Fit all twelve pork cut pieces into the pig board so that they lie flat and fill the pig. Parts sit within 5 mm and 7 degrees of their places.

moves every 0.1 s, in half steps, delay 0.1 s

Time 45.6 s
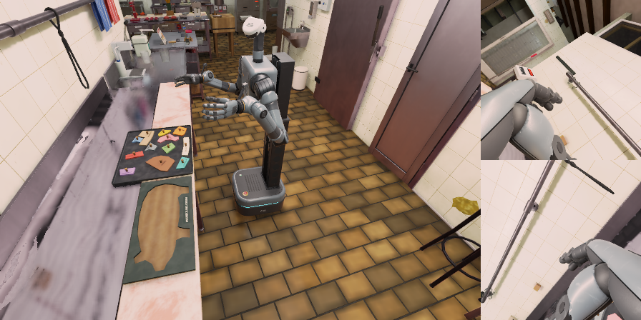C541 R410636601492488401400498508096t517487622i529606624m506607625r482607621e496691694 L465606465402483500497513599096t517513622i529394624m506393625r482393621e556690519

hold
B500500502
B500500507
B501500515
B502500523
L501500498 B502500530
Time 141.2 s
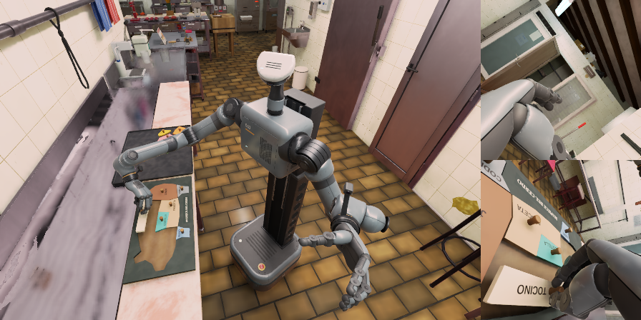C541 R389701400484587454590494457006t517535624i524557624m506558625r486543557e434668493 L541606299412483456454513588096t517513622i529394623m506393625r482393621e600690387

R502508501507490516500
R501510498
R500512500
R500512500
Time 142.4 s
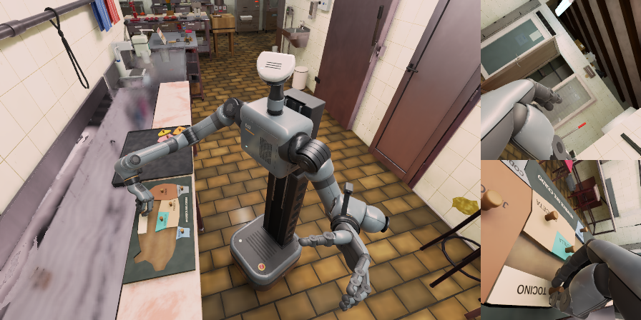C541 R388706401478587457593504462006t517535624i524557624m506558625r486543557e434668493 L541606299412483456454513588096t517513622i529394623m506393625r482393621e600690387

R497498501
hold
hold
R502500501500502500500t500510497i500497499
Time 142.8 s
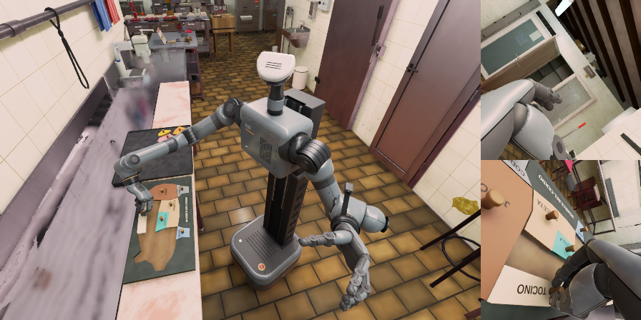C541 R388706401478587457593504462006t517535624i524557624m506558625r486543557e434668492 L541606298412483456454513588096t517513622i529394623m506393625r482393621e600690387

Rt500505499i500499500m500497499
R502500501500502500500t500499500i500501500m500501500
R500498500t500499500
R500496500t500499500i500502500m500502500
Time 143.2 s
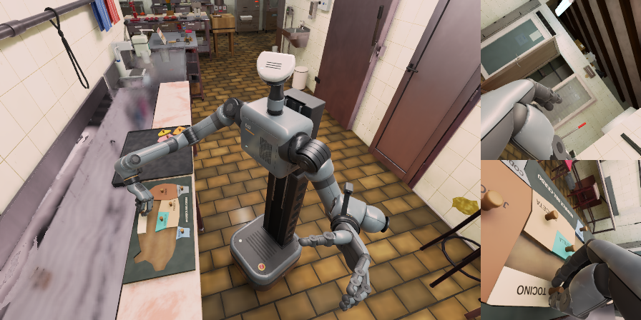C541 R388706401478587457592504461009t517533624i524558625m506559625r486543557e434668493 L541606299412483456454513588096t517513622i529394623m506393625r482393621e600690387

Rt500498500i500502500m500502500
Rt500496500i500504500m500504500
R500498500t500496500i500505500m500505500r500498504
Rr500499505
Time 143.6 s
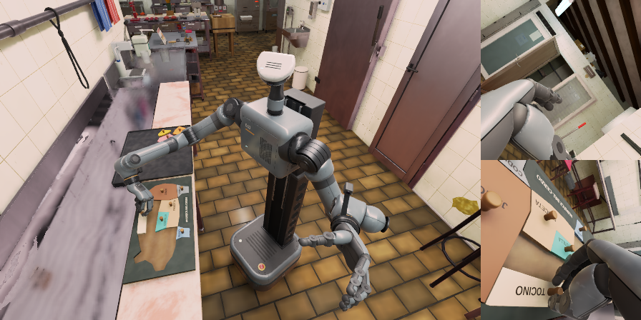C541 R388705401478587457592504461015t517530624i525561625m506562625r486543557e434668493 L541606299412483456454513588096t517513622i529394623m506393625r482393621e600690387

Rr500499505
R500498500i500502500r500499506
R500486500t500497500i500503500m500502500
R501472503r500499504
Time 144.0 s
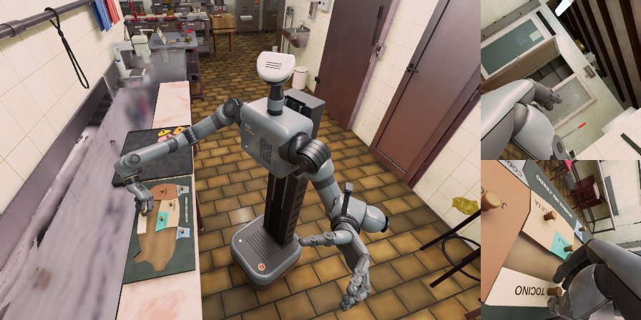C541 R388705401478588457592504461020t517529624i525565625m506565625r487540564e434668493 L541606299412483456454513588096t517513622i529394623m506393625r482393621e600690387

R501456510500502500500
R501446523500504500500r500500501
R502454554500508500500
R505470581499514497500
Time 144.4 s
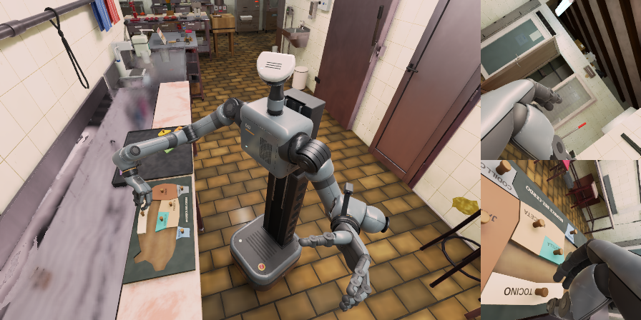C541 R388695405477587457591505459025t517526624i525567625m506567625r487540567e433666496 L541606298412483456454513588096t517513622i529394623m506393625r482393621e600690387

R505484601499518497500
R506490609499518497500
R505496610499518497500
R505500610499518497500
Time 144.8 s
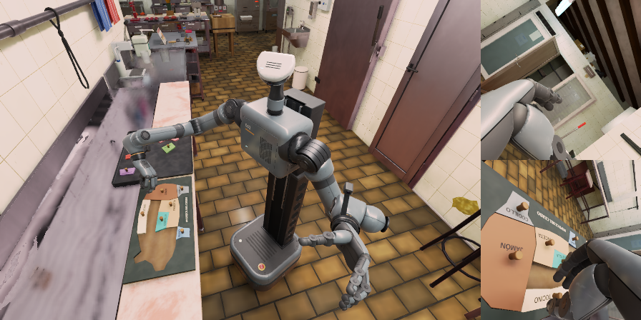C541 R389692427472587460585503448025t517526624i525567625m506567625r487540567e438667514 L541606299412483456454513588096t517513622i529394623m506393625r482393621e600690387

R505502610499518497500
R505500610499520497500
R505500610499520497500
R507502611499520497500
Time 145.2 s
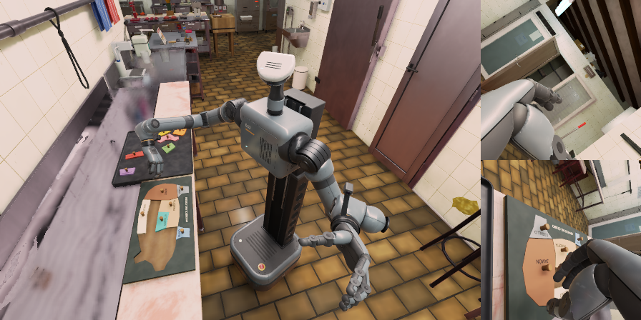C541 R390692451468587464577501436025t517526624i525567625m506567625r487540567e450667533 L541606299412483456454513588096t517513622i529394623m506393625r482393621e600690387

R505500610499518497500
R505500610499518497500
R503502609499520497500
R505502610498520499500
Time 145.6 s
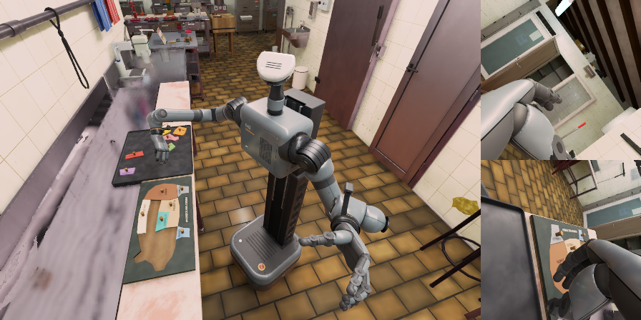C541 R391692475464587467567499426025t517526624i525567625m506567625r487540567e464667545 L541606299412483456454513588096t517513622i529394623m506393625r482393621e600690387

R505500610498518499500
R505500610499518497500
R503502609501520498500
R503502609501520498500
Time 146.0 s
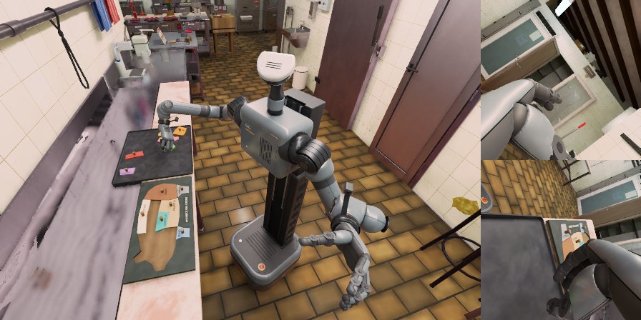C541 R392692499461587471556497417025t517526624i525567625m506567625r487540567e476667551 L541606299412483456454513588096t517513622i529394623m506393625r482393621e600690387

R505500610498518499500
R505500610498520499500
R505500610499520497500
R505500610499520497500e520484513
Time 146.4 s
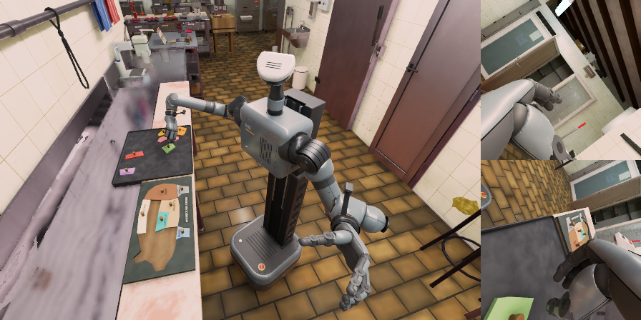C541 R393692523457587476543496410025t517526624i525567625m506567625r487540567e485667554 L541606299412483456454513588096t517513622i529394623m506393625r482393621e600690387

R503500609500520500500
R503500609500518500500
R505502610498518499500
R503504609498520499500
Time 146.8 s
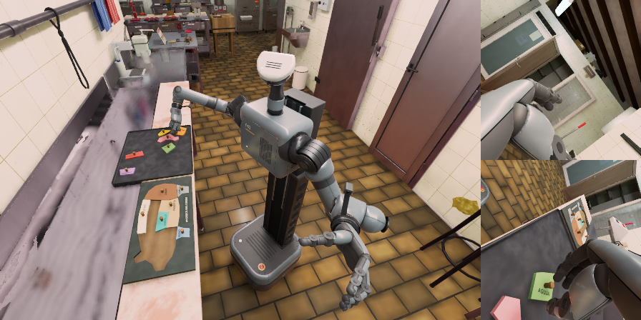C541 R394692546455587481530494405025t517526624i525567625m506567625r487540567e488664556 L541606299412483456454513588096t517513622i529394623m506393625r482393621e600690387

R502510602500518500500
R503514589500516500500
R502518570501514498500
R503524552501510498500
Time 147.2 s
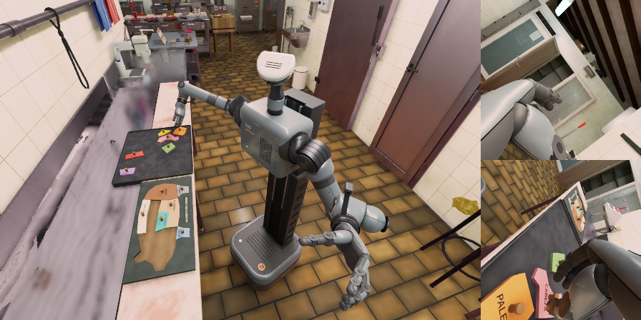C541 R395694567453587485518493402025t517526624i525567625m506567625r487540567e486661557 L541606299412483456454513588096t517513622i529394623m506393625r482393621e600690387

R501524531
R500522512502502501500
R499514502
hold
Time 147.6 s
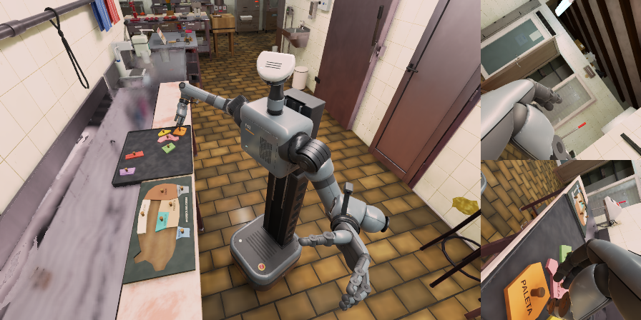C541 R395699573453587487514493401025t517526624i525567625m506567625r487540567e484661557 L541606299412483456454513588096t517513622i529394623m506393625r482393621e600690387

hold
hold
R502510501
R502520501t500501500i500499500
R500528500
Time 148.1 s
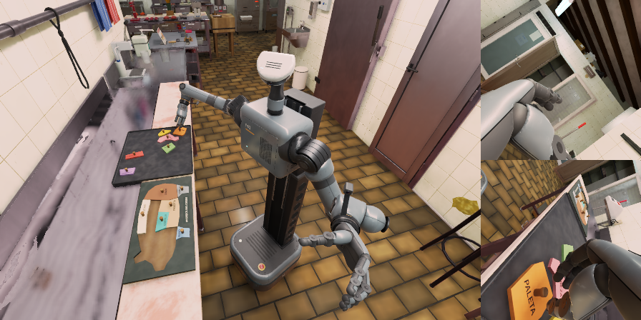C541 R395701573453587487514493401025t517526624i525567625m506567625r487540567e485661557 L541606299412483456454513588096t517513622i529394623m506393625r482393621e600690387

R500530500t500504500i500497500m500496500
R500526500t500506500i500495500m500494500
R500518500t500506500i500495500m500494500
Rt500506500i500495500m500494500
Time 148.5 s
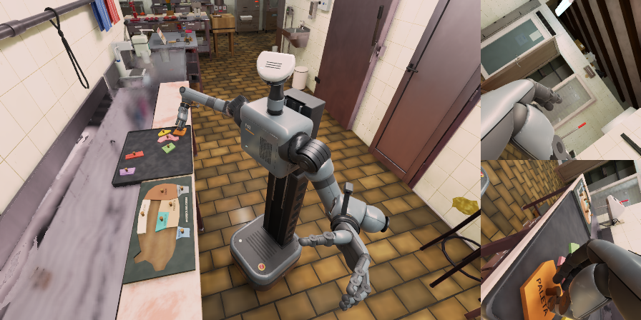C541 R395706573453587487514493401016t517531624i525563625m506563625r487540567e484663556 L541606299412483456454513588096t517513622i529394623m506393625r482393621e600690387

Rt500505500i499495500m500494500
Rt500506500i499495500m500494500
R500500500t500503499i500499500m500498499
Rt501507498i500498499m500496498r500500499
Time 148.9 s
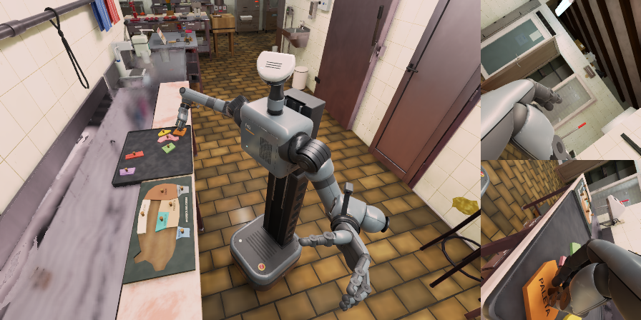C541 R395707573453587487514493401009t517534625i525559625m506558626r487540567e484663555 L541606299412483456454513588096t517513622i529394623m506393625r482393621e600690387

Rt501512496i500496498m500494497r500500497
Rt501514495i500494497m500493496
Rr500500497
R500498500t501512496r500500497
R500486500r500500497
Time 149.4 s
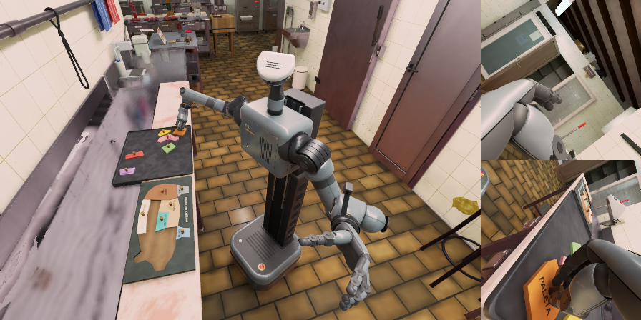C541 R395707573453587487514493401006t517536624i525559624m506558625r487540563e484663555 L541606299412483456454513588096t517513622i529394623m506393625r482393621e600690387

R500472500r500500497e507486508
R501454498
R499440490500502500500r500501497
R495438463500506500500
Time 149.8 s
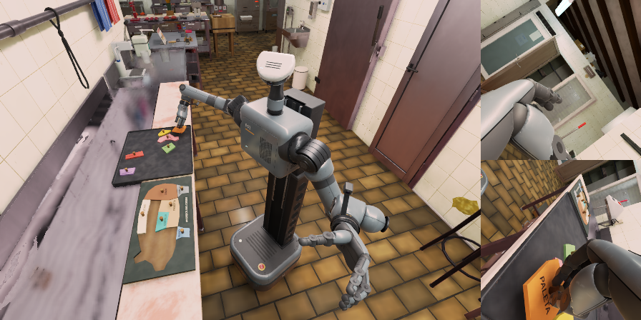C541 R395700573453587488514494401006t517536624i525559624m506558625r487540560e485661557 L541606299412483456454513588096t517513622i529394623m506393625r482393621e600690387

R494450433500510500500
R491466410499514502500r500501499
R490482396499516502500
R490494391498516499500
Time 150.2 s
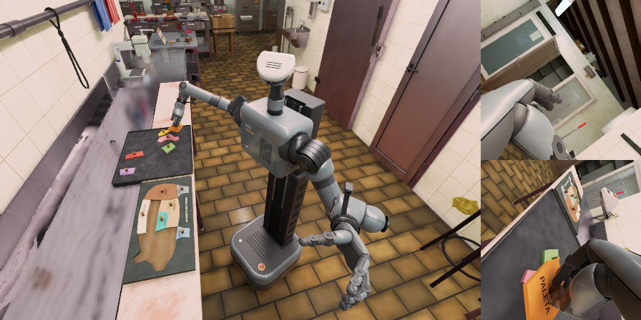C541 R393690558452587492505494400006t517536624i525559624m506558625r487542558e491663557 L541606299412483456454513588096t517513622i529394623m506393625r482393621e600690387

R488498390498516499500r500501499e529522489
R489498388499516502500e524518490
R491498389499516502500
R492498390499514502500
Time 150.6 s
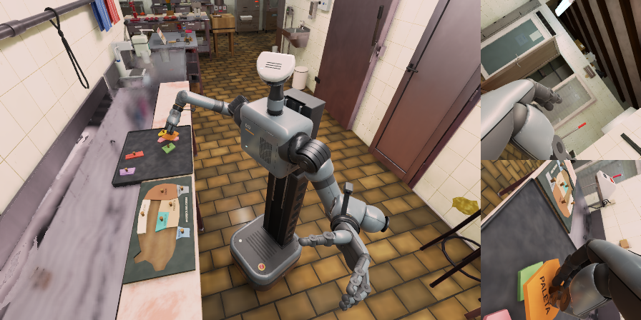C541 R391690535452587498493494400006t517536624i525559624m506558625r486543557e497668554 L541606299412483456454513588096t517513622i529394623m506393625r482393621e600690387

R495500390499514502500
R497500391499514502500
R497498391500514500500
R500498390498512499500
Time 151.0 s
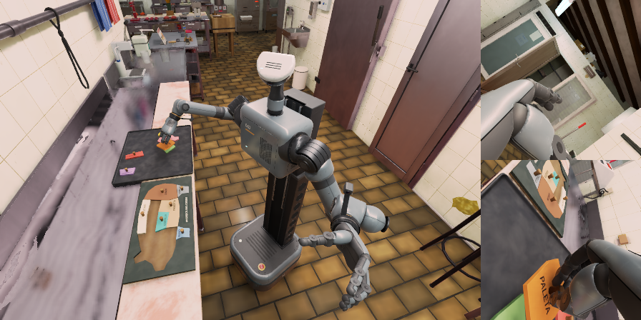C541 R390690512451587504482494402006t517536624i525559624m506558625r486543557e498671552 L541606299412483456454513588096t517513622i529394623m506393625r482393621e600690387

R501500391497512501500
R503500392499514502500
R508498392500514500500
R510498391500512500500
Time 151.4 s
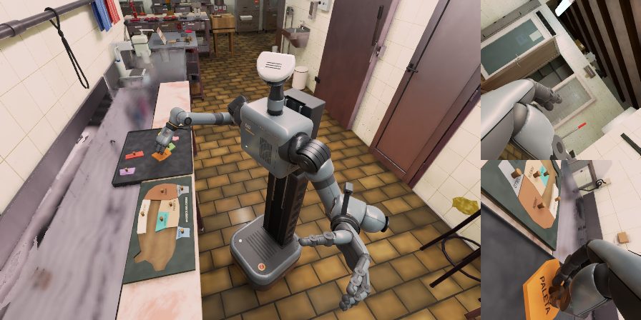C541 R390690488452587508472494404006t517536624i525559624m506558625r486543557e492675549 L541606299412483456454513588096t517513622i529394623m506393625r482393621e600690387

R512498392500512500500e453530460
R514498393499514502500e449534451
R516498394499514502500e447532447
R518500393500512500500e444530441
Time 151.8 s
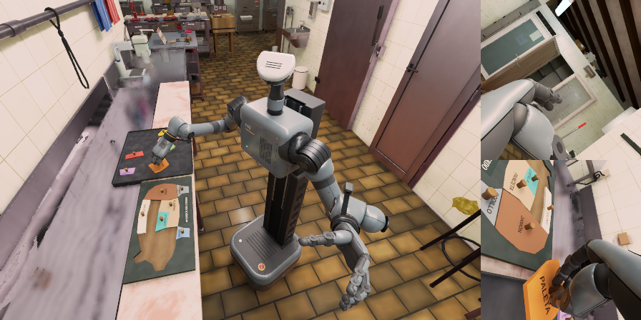C541 R393690465453587513463494407006t517536624i525559624m506558625r486543557e482680541 L541606299412483456454513588096t517513622i529394623m506393625r482393621e600690387

R521500393498512499500
R525500395498514499500
R526500396500514500500
R528498397500512500500
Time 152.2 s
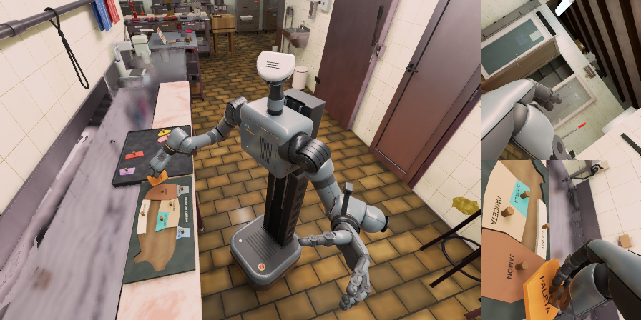C541 R398690442455588518454495411006t517536624i525559624m506558625r486543557e470686527 L541606299412483456454513588096t517513622i529394623m506393625r482393621e600690387

R529498395500512500500
R531500396498514499500
R532500397498514499500
R532500397500514500500
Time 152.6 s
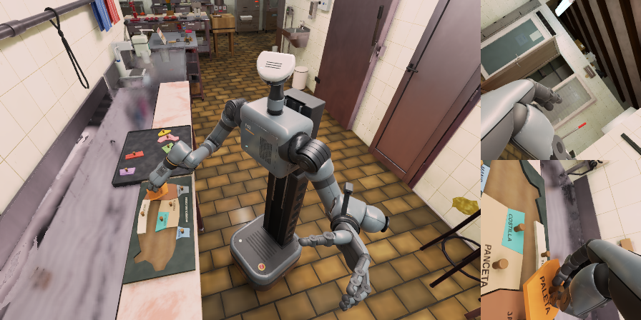C541 R404690420458588522445495417006t517536624i525559624m506558625r486543557e460690507 L541606299412483456454513588096t517513622i529394623m506393625r482393621e600690387

R532500397500516500500
R534500398500516500500
R535500396498516499500
R535502396498516499500
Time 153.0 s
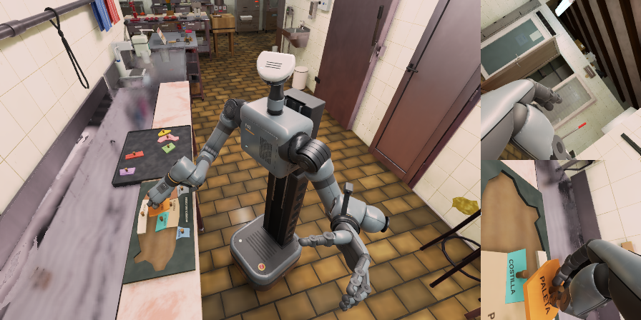C541 R411690398461588528435495424006t517536624i525559624m506558625r486543557e457690484 L541606298412483456454513588096t517513622i529394623m506393625r482393621e600690387

R536508399500516500500e484464409
R532518410500514500500e472454427
R523528426500512500500e485462441
R513540452498508499500e503484465
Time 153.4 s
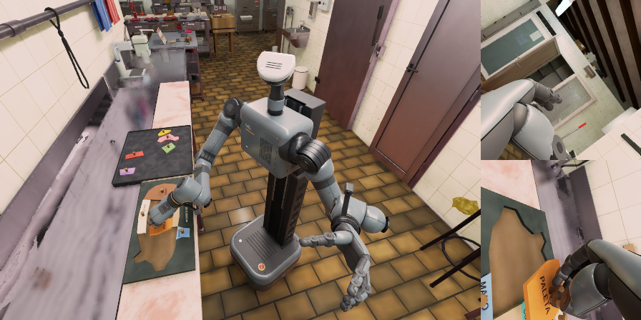C541 R418693377464587533427496432006t517536624i525559624m506558625r486543557e454683464 L541606298412483456454512588096t517513622i529394623m506393625r482393621e600690387

R508546477
R503540495
R500528500
R499514502
